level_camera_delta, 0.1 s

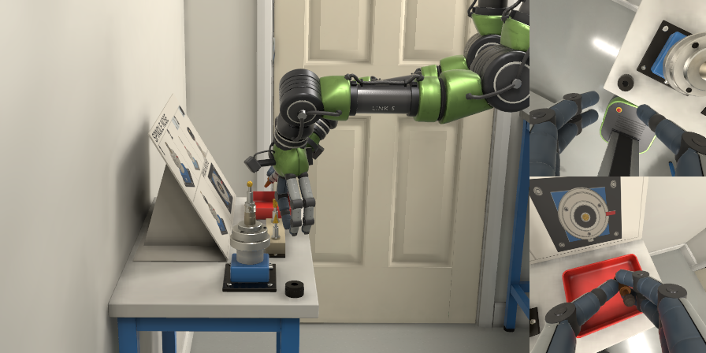R 26 538 1827, -56 77 30, 25 -19 95, 0, tips 0 -7 145, 12 7 146, -12 10 147. L 53 490 1362, 7 98 -17, -33 18 93, 42, tips 0 30 145, 12 -29 147, -12 -29 147. Base. Camera 626, 0 28 96, 100 0 0

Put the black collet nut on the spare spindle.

R500500500t500504498i500498499m500494498 L503540498501501501501t500500500i500500500m500500500 B500500500
